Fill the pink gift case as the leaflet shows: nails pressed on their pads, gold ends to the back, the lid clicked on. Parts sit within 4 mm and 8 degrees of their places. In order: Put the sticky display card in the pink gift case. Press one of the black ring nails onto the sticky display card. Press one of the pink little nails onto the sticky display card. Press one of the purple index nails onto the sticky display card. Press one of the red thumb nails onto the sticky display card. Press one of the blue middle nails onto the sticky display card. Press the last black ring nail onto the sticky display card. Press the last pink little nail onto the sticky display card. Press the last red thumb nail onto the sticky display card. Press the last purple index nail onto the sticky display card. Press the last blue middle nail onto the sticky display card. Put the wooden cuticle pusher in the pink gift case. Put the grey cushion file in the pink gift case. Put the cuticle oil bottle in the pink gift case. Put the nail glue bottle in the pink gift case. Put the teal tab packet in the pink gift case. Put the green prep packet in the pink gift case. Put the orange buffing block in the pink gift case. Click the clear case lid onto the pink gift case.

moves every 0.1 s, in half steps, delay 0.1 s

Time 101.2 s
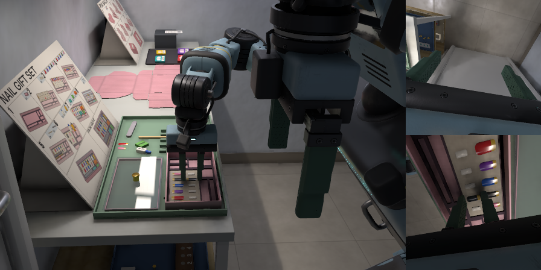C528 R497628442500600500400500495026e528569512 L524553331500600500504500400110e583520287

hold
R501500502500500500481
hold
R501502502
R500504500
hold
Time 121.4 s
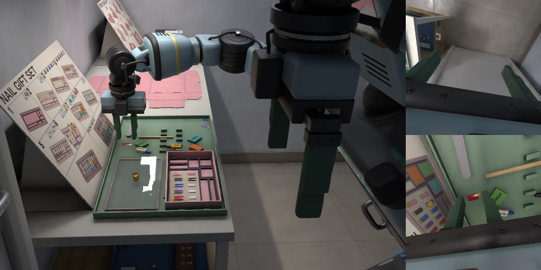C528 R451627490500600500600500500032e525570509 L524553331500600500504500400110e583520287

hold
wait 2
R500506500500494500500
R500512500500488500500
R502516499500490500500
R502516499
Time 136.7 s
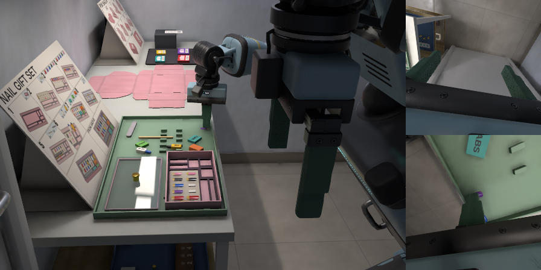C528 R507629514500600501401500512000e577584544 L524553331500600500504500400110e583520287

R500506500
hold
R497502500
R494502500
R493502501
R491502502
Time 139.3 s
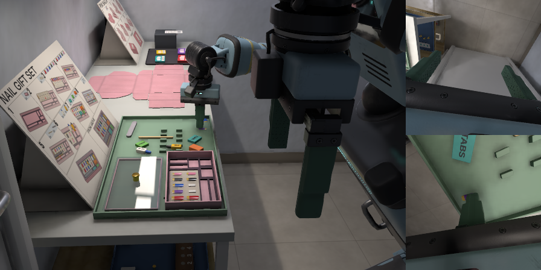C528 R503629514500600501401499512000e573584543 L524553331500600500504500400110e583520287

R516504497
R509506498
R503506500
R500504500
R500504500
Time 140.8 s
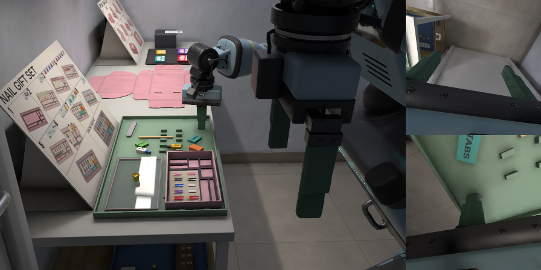C528 R503630513500600500401500512000e574584543 L524553331500600500504500400110e583520287

R490502501
R493502501
R496502501
R496502501
hold
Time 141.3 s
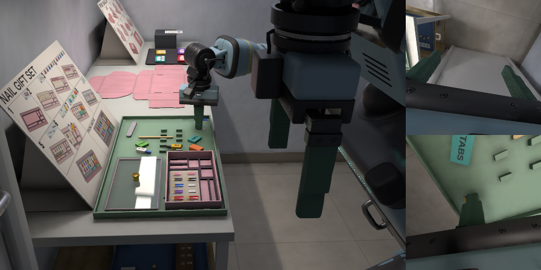C528 R502630513500600500401500512000e572584543 L524553331500600500504500400110e583520287

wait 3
R500500500
R500496500
R500490500500498500500
R506484498500494500500
R512480498500490500530
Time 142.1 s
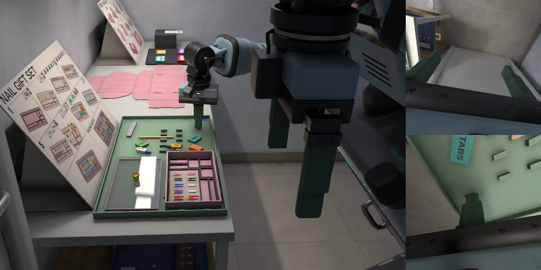C528 R501629513500600501401500511000e571584543 L524553331500600500504500400110e583520287

R510488499500492500500
R504498499500496500500
hold
hold
hold
R500508500500506500500
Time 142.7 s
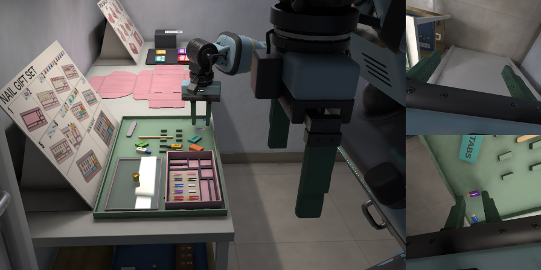C528 R503627513500600501400500506030e573584543 L524553331500600500504500400110e583520287

R499514498500512500500
R499516498
R499516498
R500512500
R501506502
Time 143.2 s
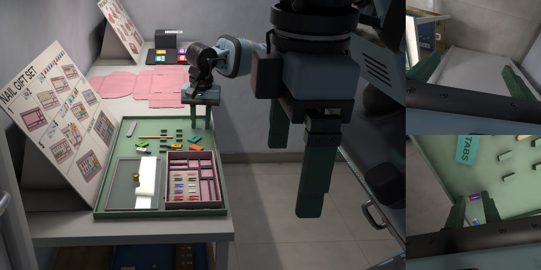C528 R503630513500600501401500511030e573585543 L524553331500600500504500400110e583520287

hold
R500502500
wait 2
R500502500500500500497
hold
R500502500500500500497
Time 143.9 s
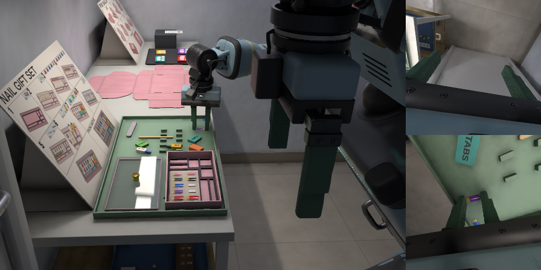C528 R503631513500600500401500511027e573585543 L524553331500600500504500400110e583520287

hold
R498502501500500500497
hold
hold
R500502500500500500496
R500502500500500500509
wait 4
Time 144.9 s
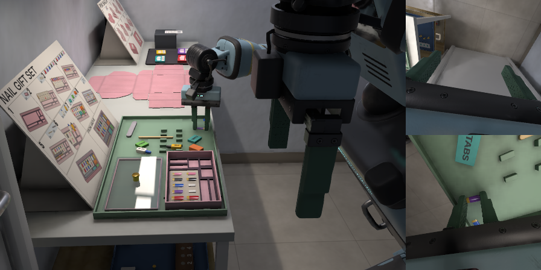C528 R503631513500600500401500511024e573585543 L524553331500600500504500400110e583520287

R498484488500514500500
R497464471500530500500
R496452449500552500500
R496452427500572500500e457480487 Le500500500
R495468420500582500500
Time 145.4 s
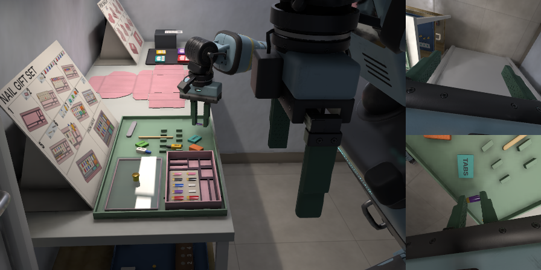C528 R502623504500600500409500540024e569584542 L524553331500600500504500400110e583520287

R494486419500584500500
R495498420499584498500
R494500419497586500500
R494500419498586501500e447484474
R495500420500586500500
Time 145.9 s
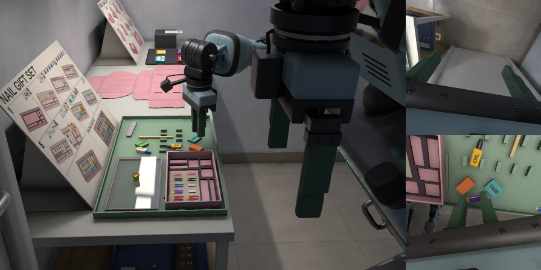C528 R501620484500600500458500591024e555580536 L524553331500600500504500400110e583520287

R495500420500586500500
R494500419499586498500
R494500416500586500500e445478457 Le499500498
R494500416500588500500e450464453
R494504416500590500500e449464446
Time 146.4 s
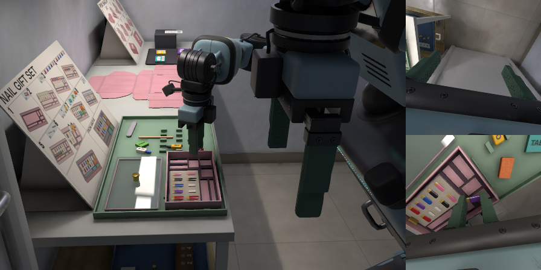C528 R500620461500600500538500592024e540575526 L524553331500600500504500400110e583520287

R494510413498592501500
R494520413498592501500
R493530414500592500500
R494530429500576500500
R498526452497552500500e477496464
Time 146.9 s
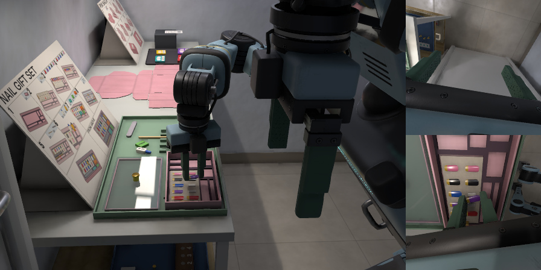C528 R498624437500600500595500531024e525570509 L524553331500600500504500400110e583520287

R499516477497528500500e490496482
R499504493e496504495
R499502498500502500500e499502498
R500500500
hold
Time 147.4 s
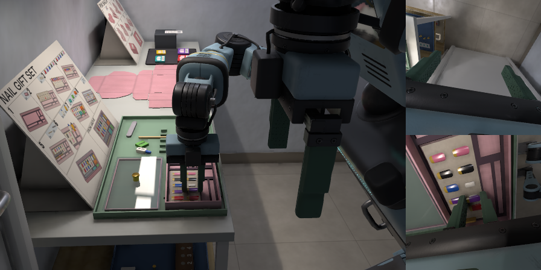C528 R498628430500600499600500505024e522570503 L524553331500600500504500400110e583520287

R501502502
R498504501
R498504501
hold
hold
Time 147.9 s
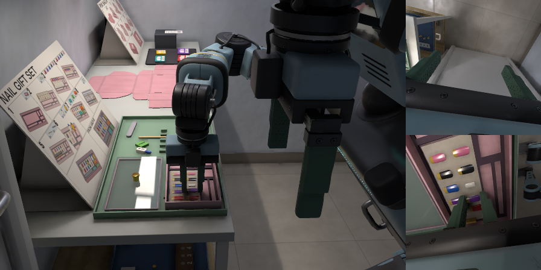C528 R497629430500600499600500505024e522570503 L524553331500600500504500400110e583520287

R500500500500500500510
R500500500500500500503
hold
hold
R500498500
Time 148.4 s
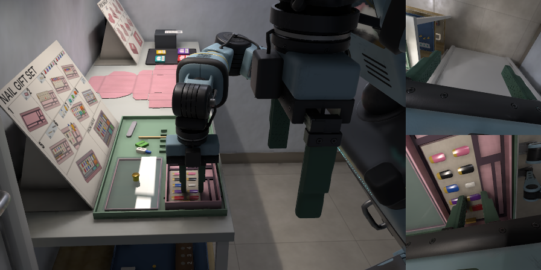C528 R498629430500600499600500505027e522570504 L524553331500600500504500400110e583520287

R499496498
hold
hold
R501500502500500500481
hold
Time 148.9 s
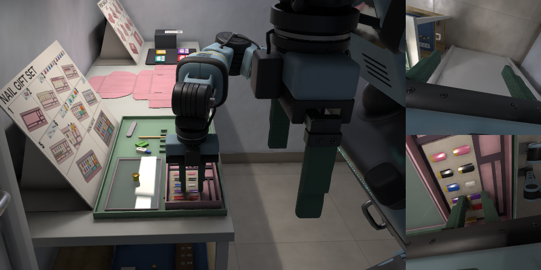C528 R497628430500600499600500505026e522570503 L524553331500600500504500400110e583520287

R502498499
R502500499
R500502500
R500504500
hold
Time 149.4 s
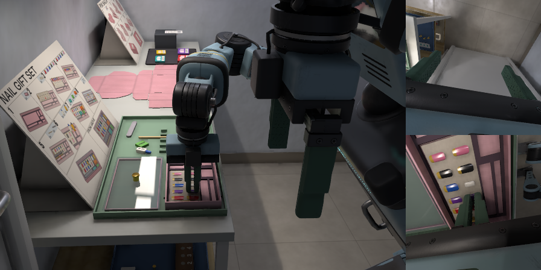C528 R498628430500600499600500505006e522570503 L524553331500600500504500400110e583520287

R500502500
hold
hold
R500502500
R500504500
R500504500
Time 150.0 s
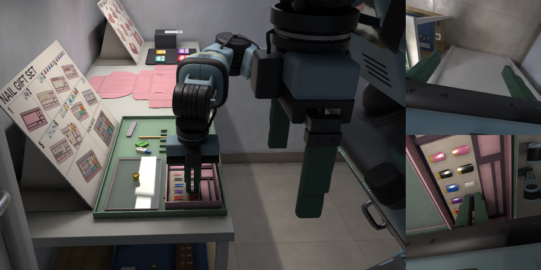C528 R498629430500600499600500505006e522570503 L524553331500600500504500400110e583520287

hold
R500506500
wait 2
R500498500
R500490503502498499500
R501480517500492500500
R504472539500482500500
R508466574500464500500
R510466607500448500494
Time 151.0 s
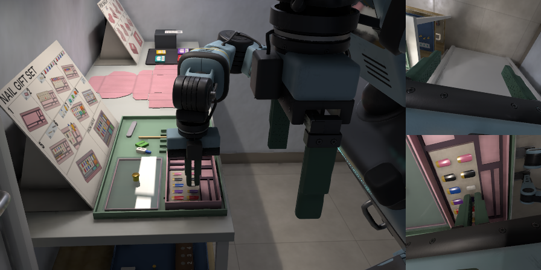C528 R498625435500600500599500512006e524569507 L524553330500600500504500400110e583520287

R512478629500440500500
R513492636500434500500e591522588
R513500639502432499500e596522579
R513500639502432499500e597526567
R515502637500434500500e594530554
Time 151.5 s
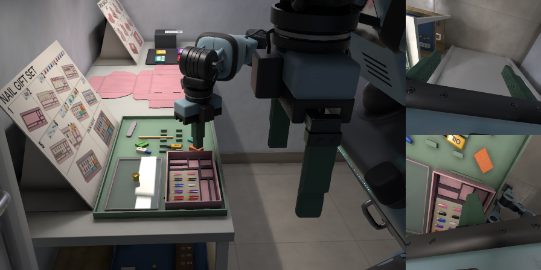C528 R501620469500600499577500564000e546574530 L524553331500600500504500400110e583520287

R513502636500436500500e590528544
R512504634501436502500e585522532
R512508631503434500500
R511518627503436500500
R510528620500442500500
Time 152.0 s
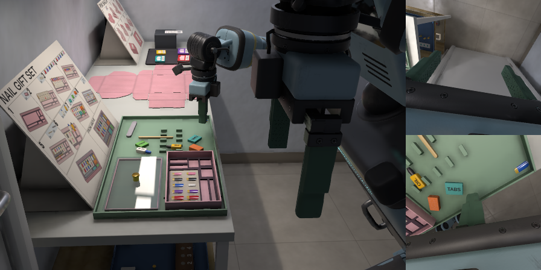C528 R504621503500600499531501595000e571581542 L524553331500600500504500400110e583520287

R508526593500456500500
R504520560503470500500
R501510528503484500500
R499504508
hold
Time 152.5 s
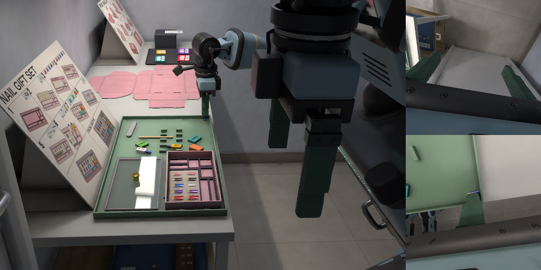C528 R506627528500600500489500599000e580584544 L524553331500600500504500400110e583520287

R500500500
hold
R500506500
R500512500
R500516500
R500516500
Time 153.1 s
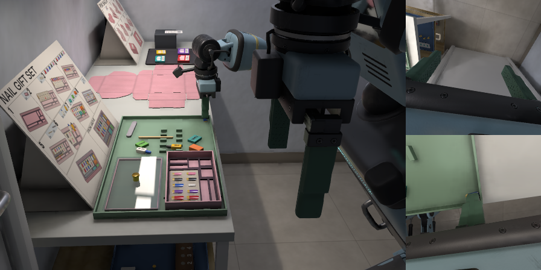C528 R506629528500600501489500599000e580585544 L524553331500600500504500400110e583520287

R500512500
R500506500
R502502499
R500502497
R500502494
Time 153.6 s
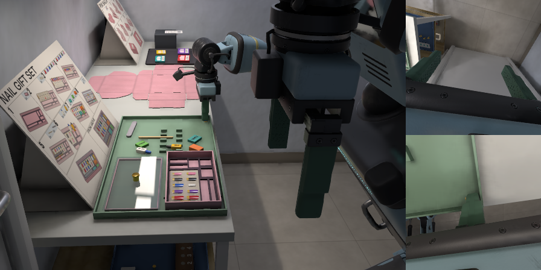C528 R507631528500600501489499599000e581585545 L524553331500600500504500400110e583520287

R501502492
R501502489
R501502489
R501502489
R501502489
